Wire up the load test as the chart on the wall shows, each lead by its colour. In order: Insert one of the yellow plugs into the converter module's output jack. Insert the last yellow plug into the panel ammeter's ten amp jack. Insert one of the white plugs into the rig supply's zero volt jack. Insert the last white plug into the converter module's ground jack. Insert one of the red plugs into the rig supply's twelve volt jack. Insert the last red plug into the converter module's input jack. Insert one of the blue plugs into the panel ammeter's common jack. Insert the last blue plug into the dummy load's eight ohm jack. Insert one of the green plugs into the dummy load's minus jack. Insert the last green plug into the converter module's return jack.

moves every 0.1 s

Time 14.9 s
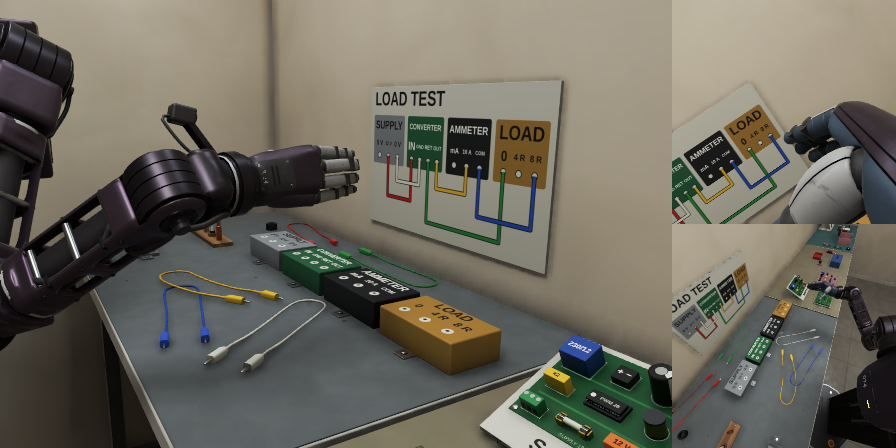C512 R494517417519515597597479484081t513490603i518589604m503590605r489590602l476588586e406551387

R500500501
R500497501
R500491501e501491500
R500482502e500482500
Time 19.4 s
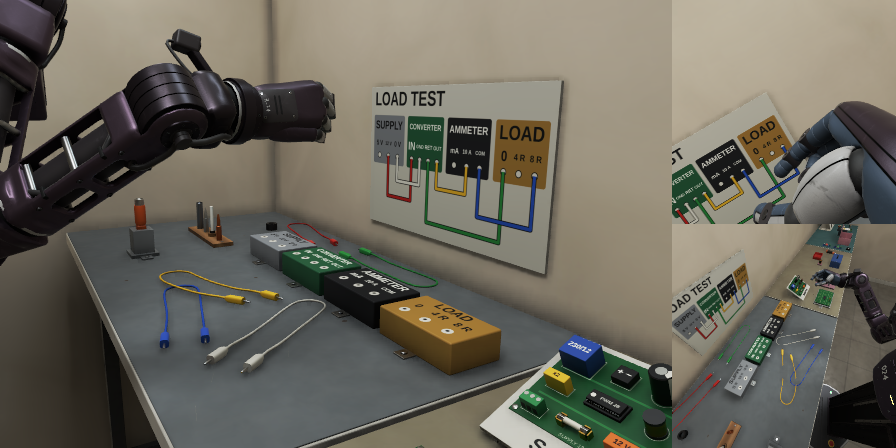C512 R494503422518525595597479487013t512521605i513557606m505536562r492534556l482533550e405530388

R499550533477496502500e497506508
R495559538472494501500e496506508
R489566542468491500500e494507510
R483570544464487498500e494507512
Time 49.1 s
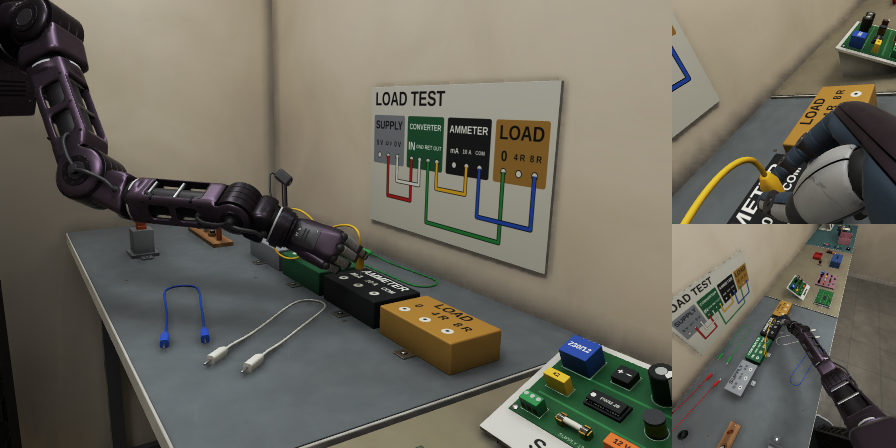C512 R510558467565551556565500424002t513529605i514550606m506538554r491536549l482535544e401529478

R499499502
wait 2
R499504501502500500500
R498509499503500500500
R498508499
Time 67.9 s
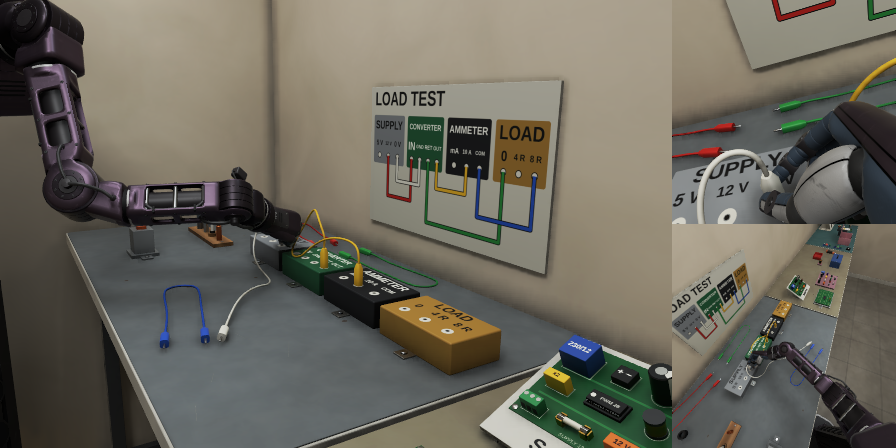C512 R473563529483559579598505518002t512529604i513551605m505537558r492535550l482533546e392535483

R499492503485500496500t500496500i499504500l500499503
R499491503482499495500t501496500m500499503r500499504l500500502
R499492503480499495500t501498500i500501500m500500502
R499492503479500495500t501500500
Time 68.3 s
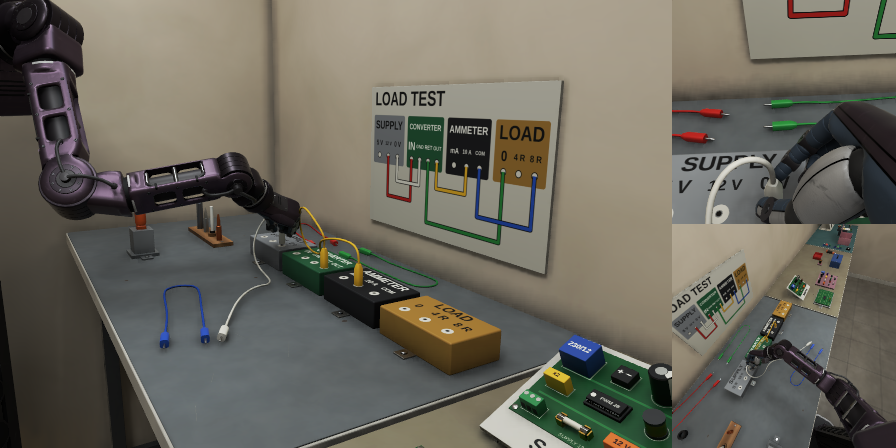C512 R474561529487578562598503518007t513525604i513553605m505536562r492533555l482533549e392533479

R499493504479500495500t500501500l500500501
R499494504479499495500
R499495504480499496500
R499495504480500496500
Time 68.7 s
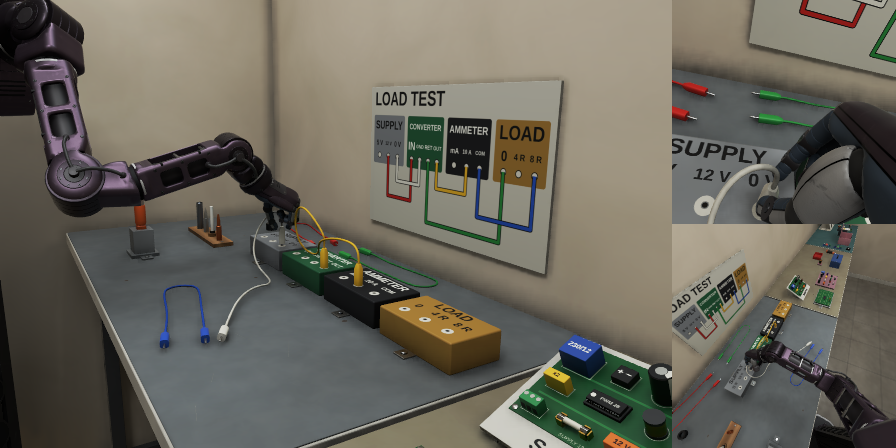C512 R474559530492593537598501518007t513526604i513553605m505536563r492533555l482533550e395532478

R499495505479500496500
R499495505480499495500e516494500
R500495504482499496500e518488494
R500497503486499497500e518486491
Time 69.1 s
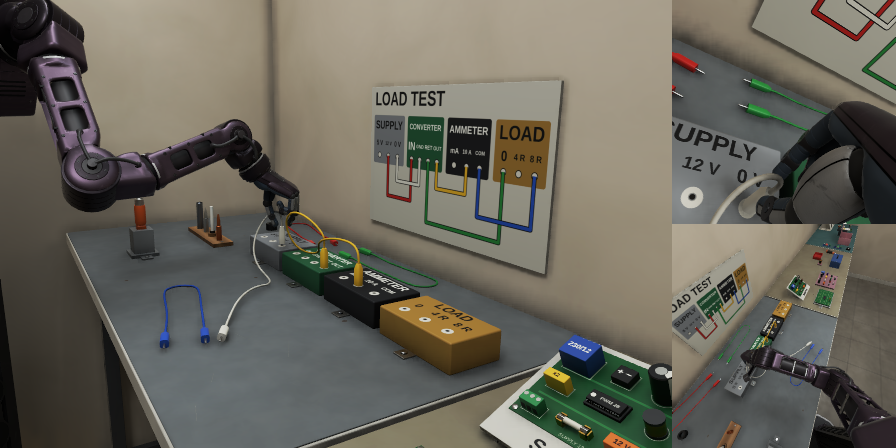C512 R474558530498599514598500518007t513526604i513553605m505536563r492533555l482533550e400529478

R499498502
R498500501497500500500
R499499501
hold
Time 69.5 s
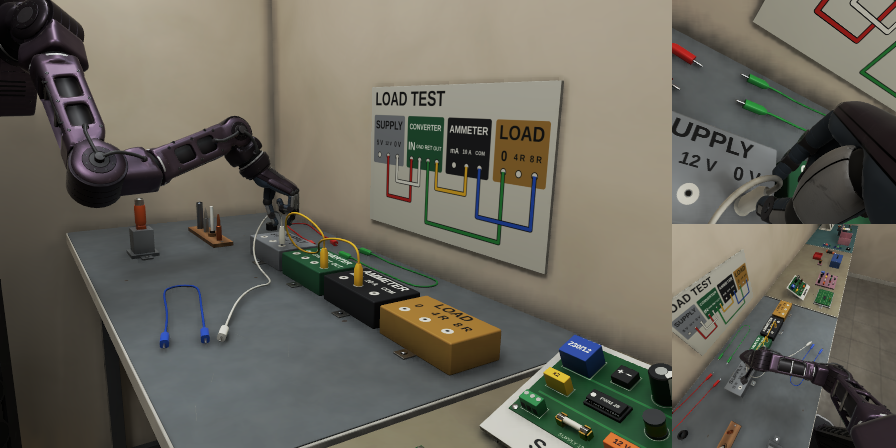C512 R474557530499600507598500518007t513526604i513553605m505536563r492533555l482533550e403527476

hold
hold
R499500500
R499501500
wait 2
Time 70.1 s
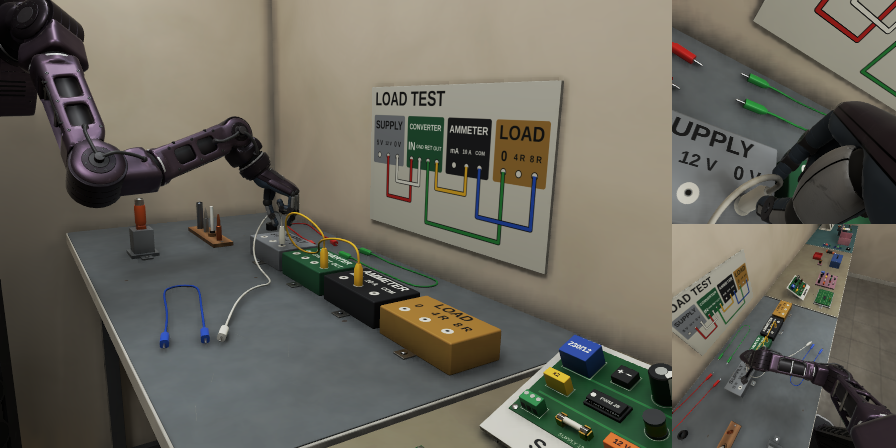C512 R474558530499600507598500518007t513526604i513553605m505536563r492533555l482533550e403527476

hold
R498499501e502496495
Rt500504500i500495500e503494493
R498499500
Rt500504500i501495500
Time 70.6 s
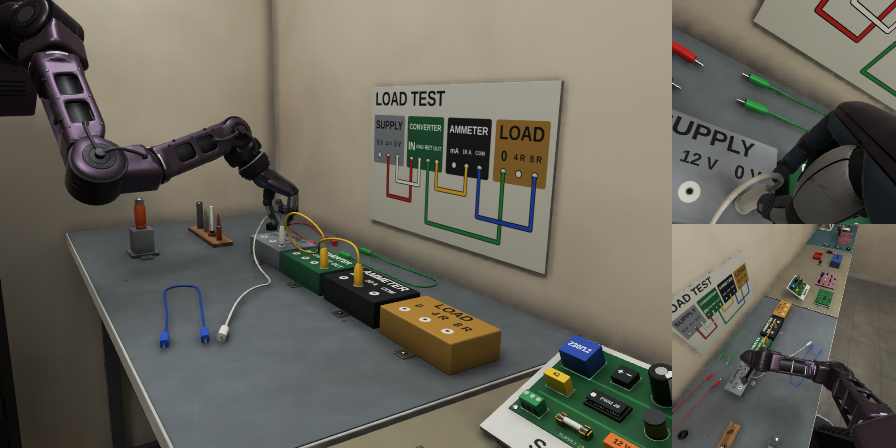C512 R473558530499600507598500518002t513528604i513550606m505536563r492533555l482533550e404526475

Rt500504500i501495500
R499500501t500504500i501495500
Rt499504500i500495500
Rt499504500i500494499
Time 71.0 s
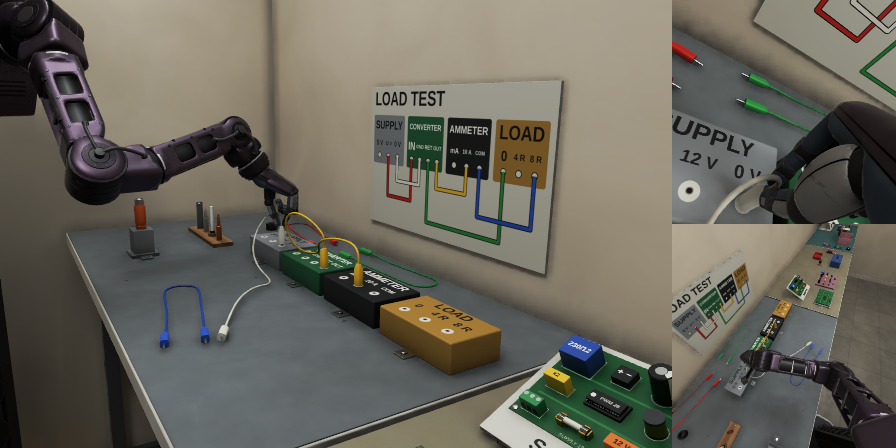C512 R473557530499600507598500518000t513532605i514546606m505536563r492533555l482533550e404526475

R499503501t500505500i501494498
R499507501t500506500i501493498
R499510501t500505498
R499512501t501510496i502488496m500500498r500501498l500500499
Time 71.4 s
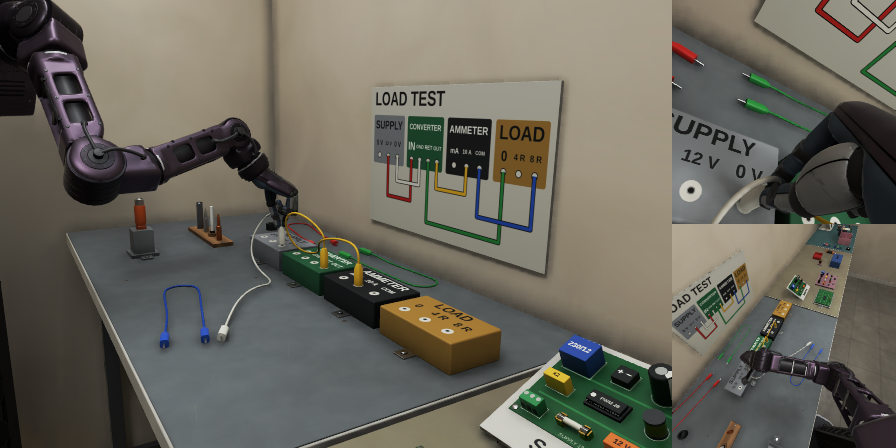C512 R473558530499600507598499518000t513532606i514545606m505537563r492533555l482533550e404526475

R499515501t501511496i502488496m500500497r500500498l500500498
R499515501r500500498
R498514500m500500498r500500498l500500498
R498513500
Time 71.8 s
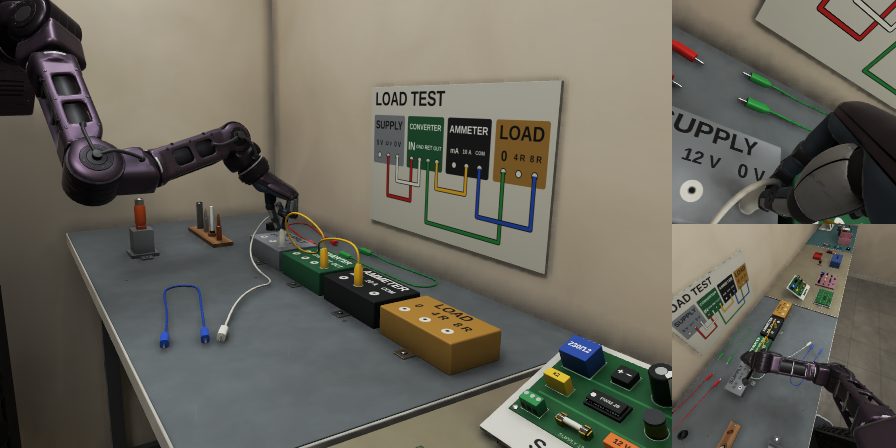C512 R474560530500600508598498518000t513531606i514543605m505537560r492534553l482533548e403526475

R498509501t500507497i501496498r500501500
R498504501t500498499i500506500m500500502r500500502l500500501
R498500500t500491499i499514500m500500503
R497498500t499491499i498516500
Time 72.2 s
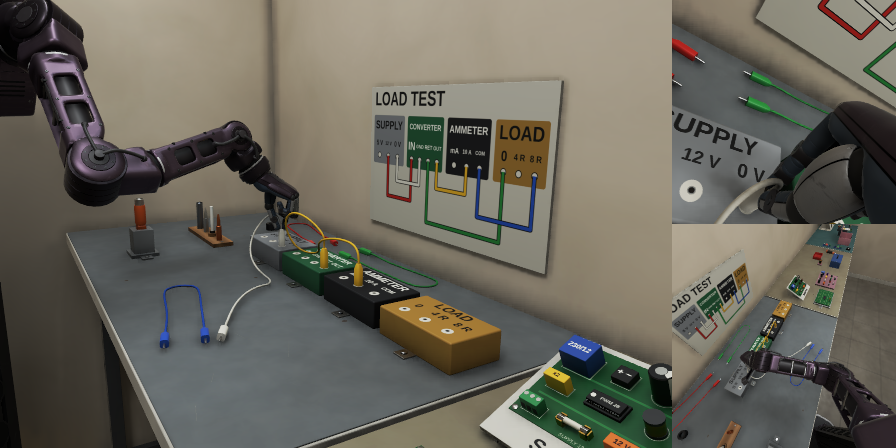C512 R474559530499600507598500518000t513529605i514543606m505536560r492534554l482533548e404526475

R498496501t500492500i499514498r500500502l500500501
Rt500497500i499506499l500500501
Ri500501500l500500502
hold
hold
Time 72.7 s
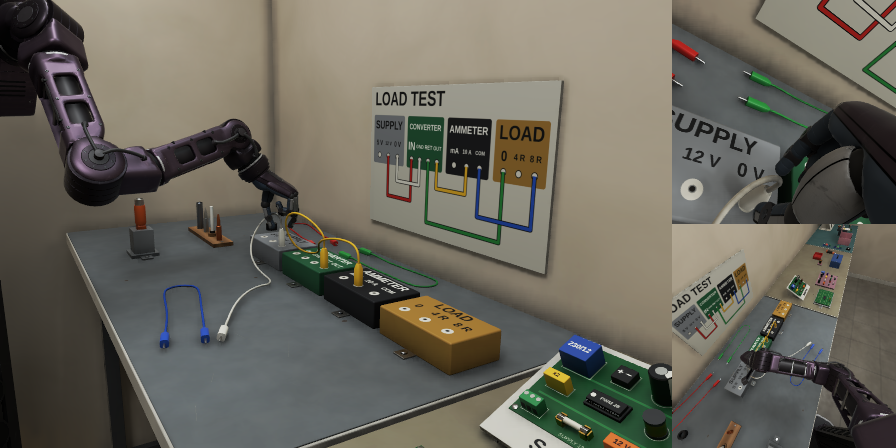C512 R473559530499600507598500518014t513521605i513558605m506537562r492534556l482533550e404526475

R498492499501500495500
R497483496501500490500
R495474485500500486500
R493470472498501485500
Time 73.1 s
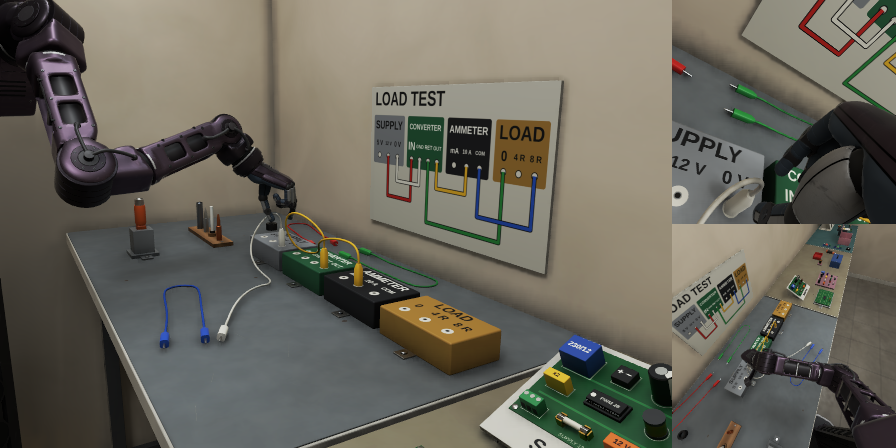C512 R473554529507599508598491518013t513521605i513558605m506537562r492534556l482533550e399526472

R492473459494503489500
R491480452490504494500e481483471
R492488448488505499500e484479471
R492494448487505501500
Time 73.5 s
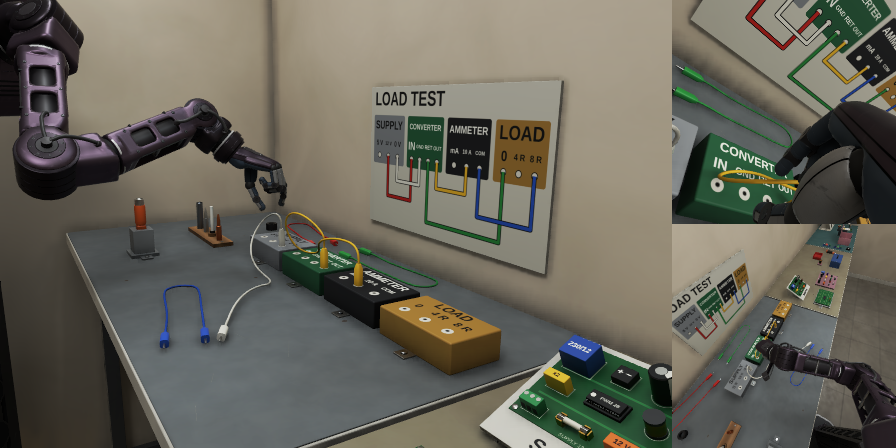C512 R470544509520598496597480515013t513521605i513558605m506537562r492534556l482533550e391520461

R492499447486505503500
R492502447486505504500
R492506447486504505500
R492509447485504505500
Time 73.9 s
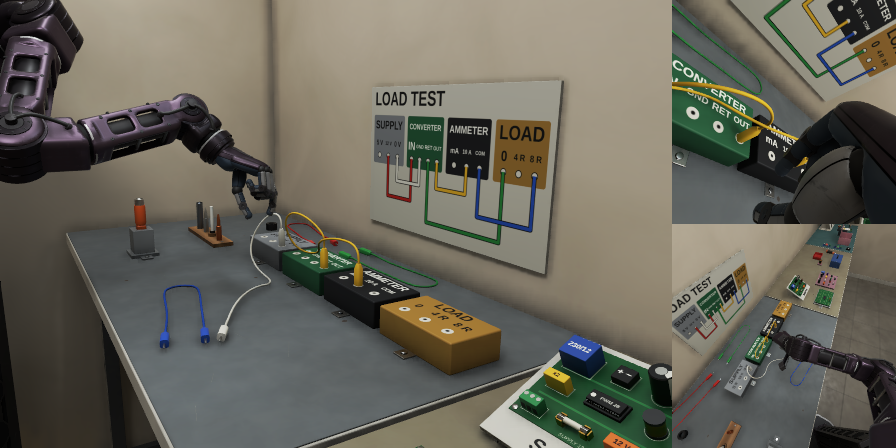C512 R468544489516596479598486512013t513521605i513558605m506537562r492534556l482533550e384513452

R492511448485504504500e484495493
R493513449485504504500e484501498
R493517450484504504500e483509504
R493521452484503503500e484512507
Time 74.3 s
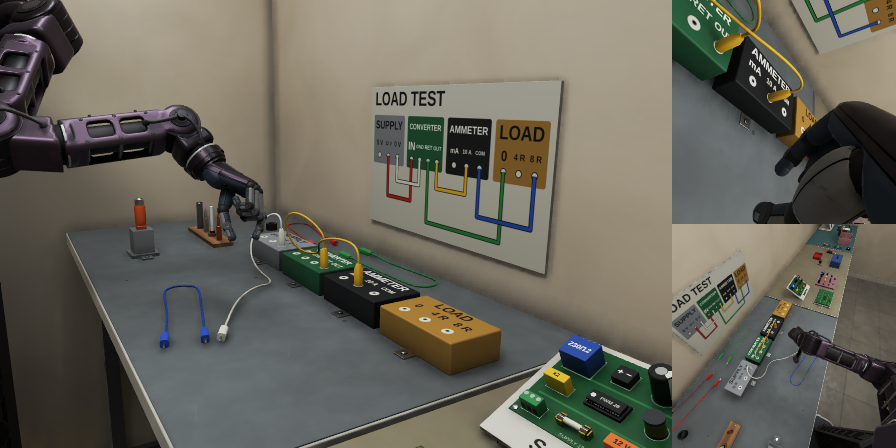C512 R465550464508590457600496509013t513521605i513558605m506537562r492534556l482533550e378512451

R492527454484503502500e486513508
R493530458484503502500
R495532470485503501500
R496531482488502500500
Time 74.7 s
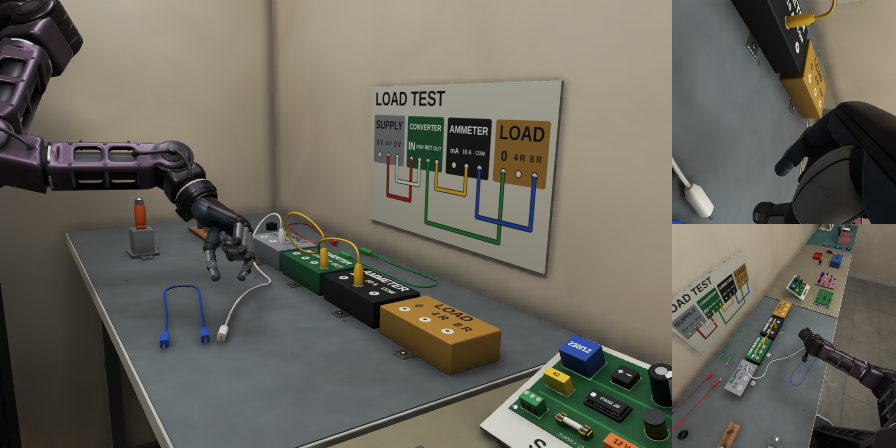C512 R462560447503580440600500505013t513521605i513558605m506537562r492534556l482533550e373517454

R498520494493501500500
R499506500497501500500
hold
hold
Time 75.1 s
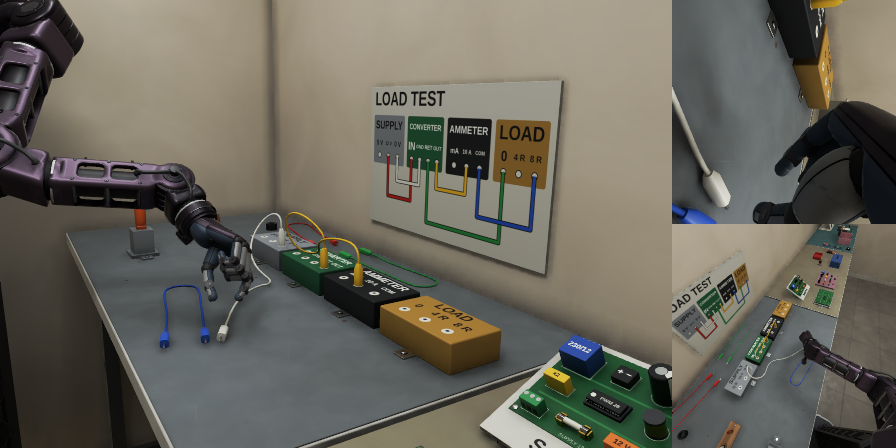C512 R462567444502574433600500503013t513521605i513558605m506537562r492534556l482533550e373520456

hold
hold
hold
R500499501
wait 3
R497510500500499500500t500503500i500498500
R495521498t501508499i501493499m500500499r500500498l501500499
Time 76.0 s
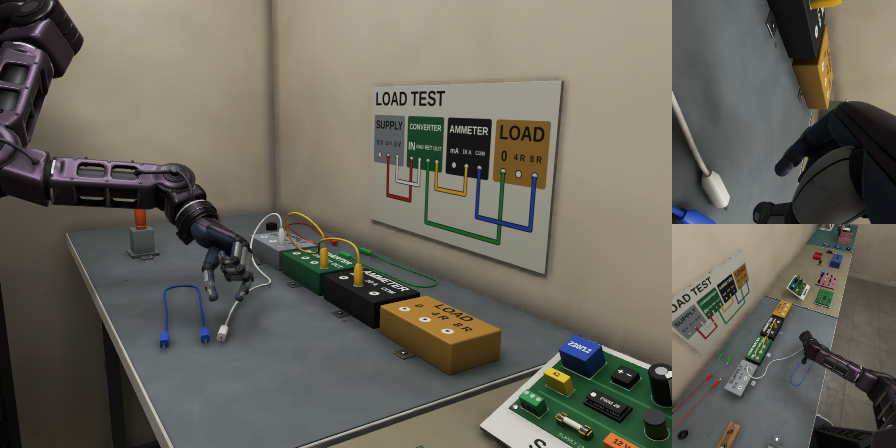C512 R462568444502574433600500504013t513522605i513558605m506537562r492534556l482533550e373520456

R495527498500498500500t500503500i500498500m499500500r499500500l501500500
R497524499t500508498i500493498m500500499r500500499l500500499
R498518501t499498500i499501500m500500501r500500501l500500501
R499511502l500500501
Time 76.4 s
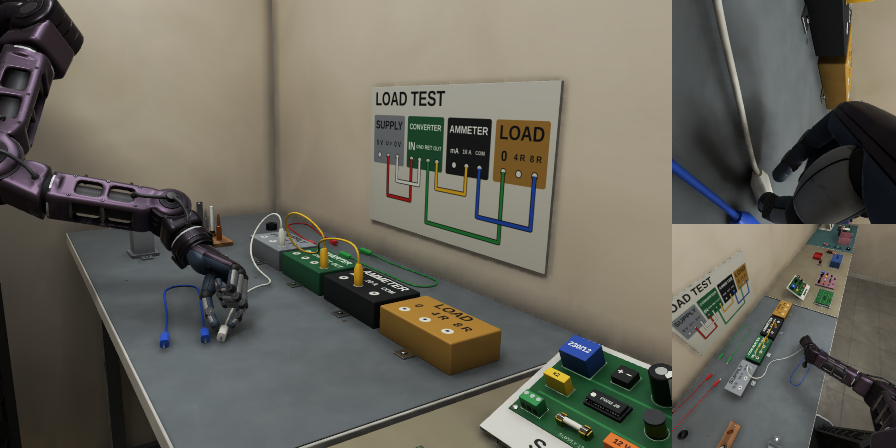C512 R461577443503574433600500505003t513528604i513552604m505537561r492534555l482533550e372523460

R499505501l501500500
Ri500501501
Rl500500499
Rt500504500i500496500
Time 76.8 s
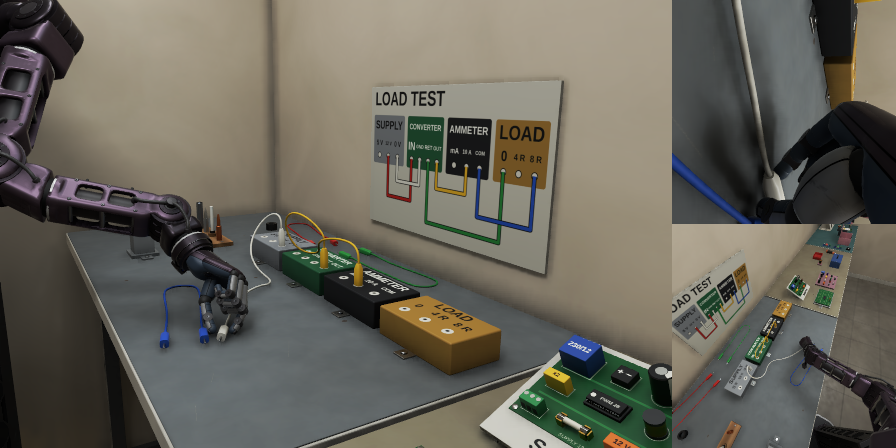C512 R460579443503575433600500506008t512525604i513555605m505537562r492534556l483533550e372524460

Ri500495500
Ri500495500
Rt500503500i500495500
Rt500501500i500497499
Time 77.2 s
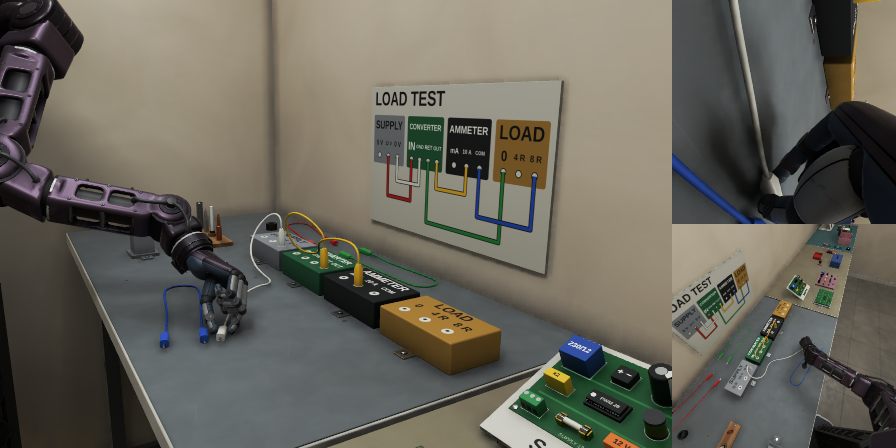C512 R460579443503575433600500506003t512528604i513550606m505537562r492534556l482533550e372524460

Rt501507498i501492497m500500499r500500498l500500499
Rt501513495i502487494m500500497l500500498
Rt502516494i503486494r500500497l501500498
Rm500500497l501500498
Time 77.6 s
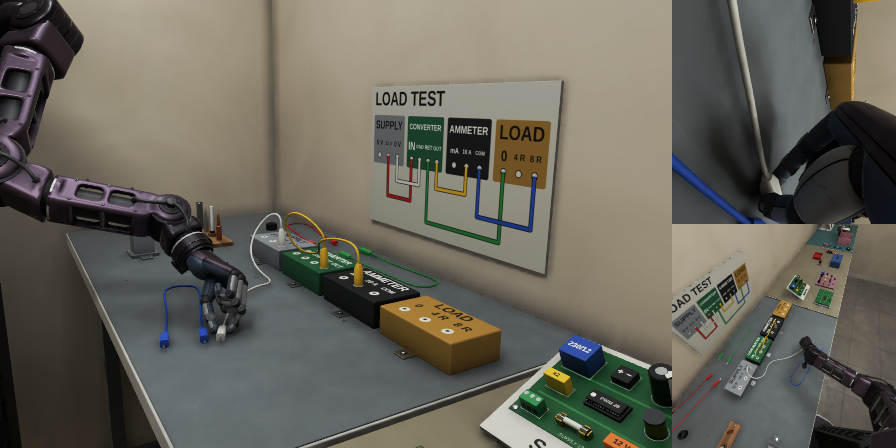C512 R460579443503575433600500506001t512529604i513548605m505537560r492534554l482533548e372524460

Rm500500497r500500498l501500498
Ri501486495r500500498l500500498
Rm500500497r500500498l500500498
hold
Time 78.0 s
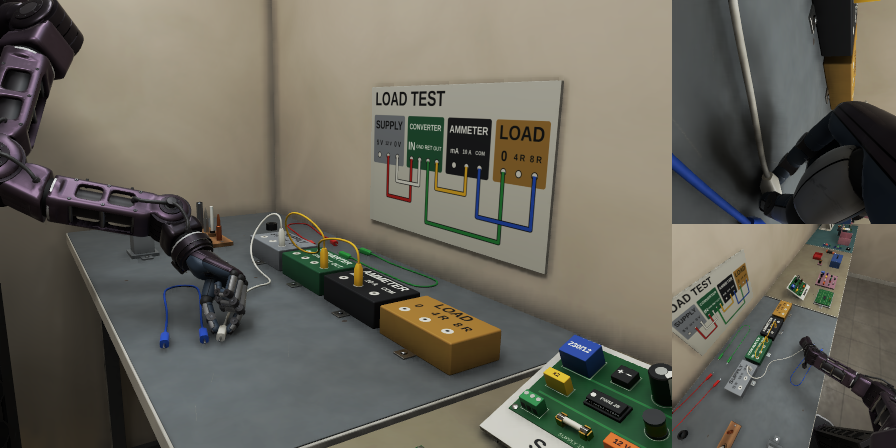C512 R460579443503575433600500506001t512529604i513549605m505537557r492534551l482533546e372524460

Rt502514495m500500497r500500498l500500498
hold
R500492502m500500498r500500498l500501499
R501479504
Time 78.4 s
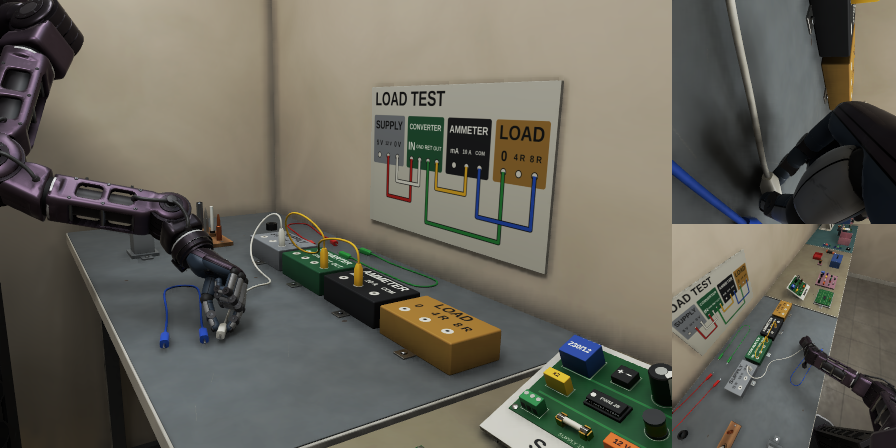C512 R461577443503575433600500505001t512529604i513549605m506537554r492534549l482533544e372524460

R503466508504501500500
R506460515511502500500m500501499r499501499l500501499
R509460520516502500500
R511465525519502500500e514483487
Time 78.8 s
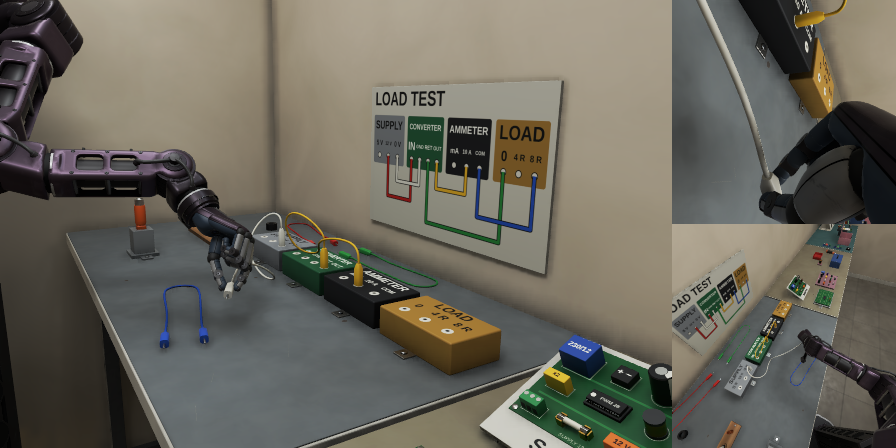C512 R463562449502584446600500503002t512529604i513549605m506538553r491534548l482535543e374518455

R512471527520503500500e516488492
R513476528520503501500r500501499
R513481528519503500500
R513483529519503500500
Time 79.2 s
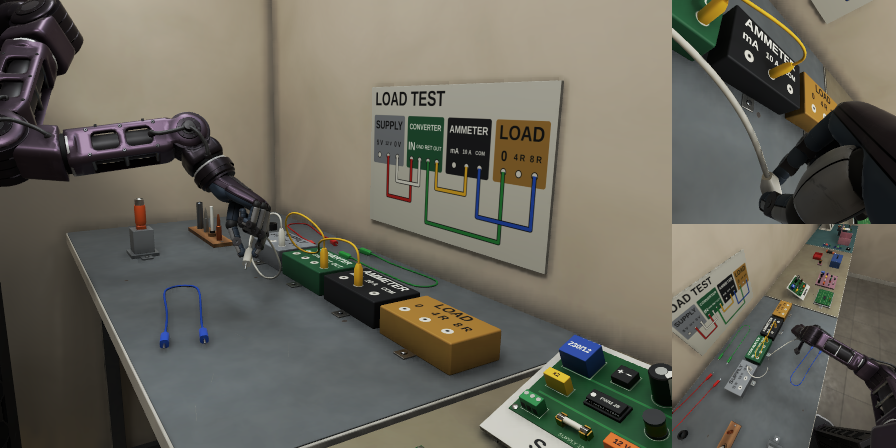C512 R468554461500596471600500499002t512529604i513549605m506538553r491535547l482535543e380515453

R513486529519503499500
R513488529520502499500
R513491530520502499500
R513493530520503499500
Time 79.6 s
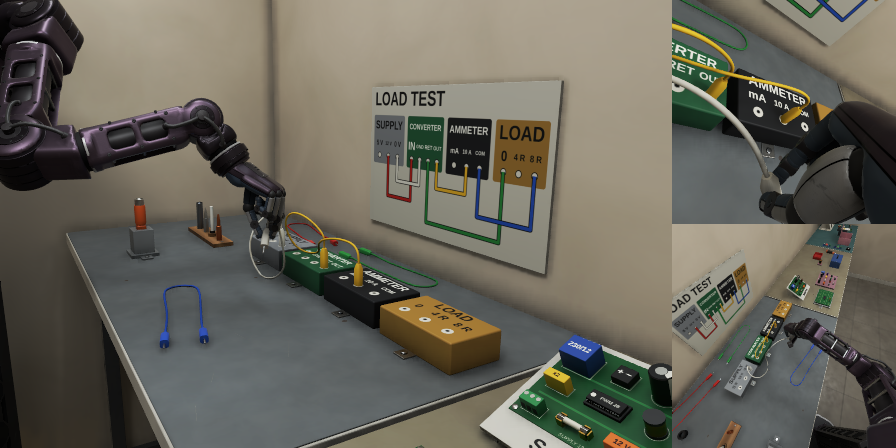C512 R474550474500600498600500496002t512529604i513549605m506538553r491535547l482535543e386517456

R513494530519503499500
R513496530519503498500
R513498529520503498500
R513499529520503498500
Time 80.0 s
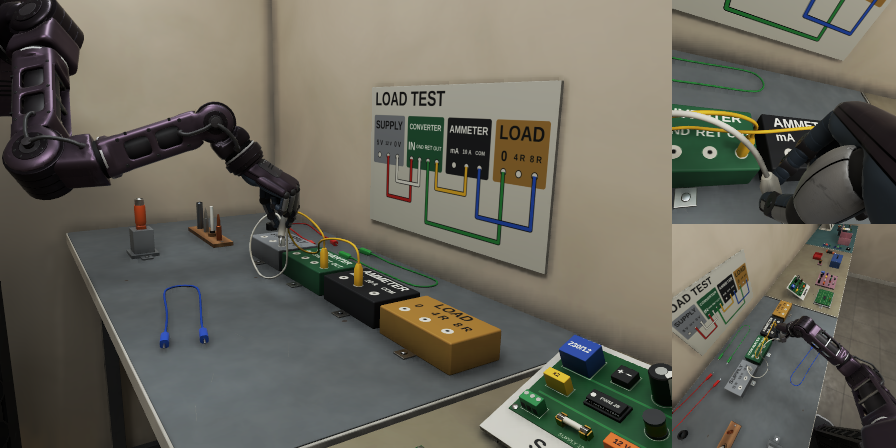C512 R479548486502597525600500491002t512529604i513549605m506538553r491535547l482535543e390521461

R512500529520502498500
R512503528519502498500
R511505527519503497500
R511507526519503497500
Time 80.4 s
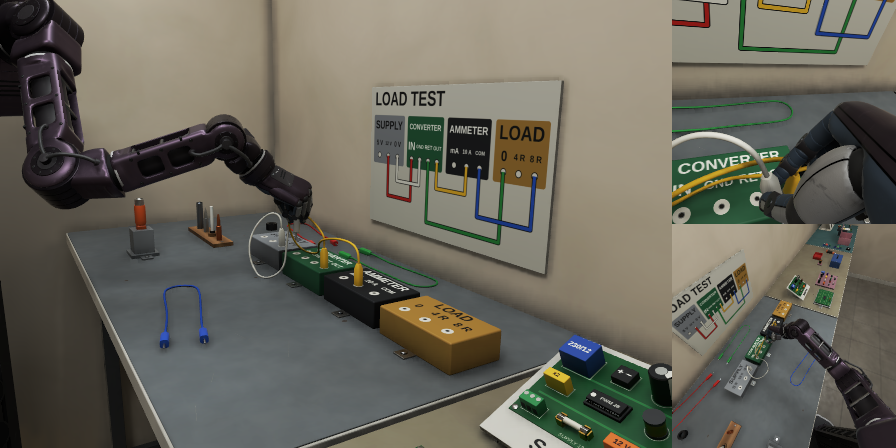C512 R484549498506586550599500488002t512529604i513549605m506538553r491535547l482535543e393526468

R510509525519503497500
R509513523519503497500i503485494r500501500
R507516519517503497500
R504518514514502498500
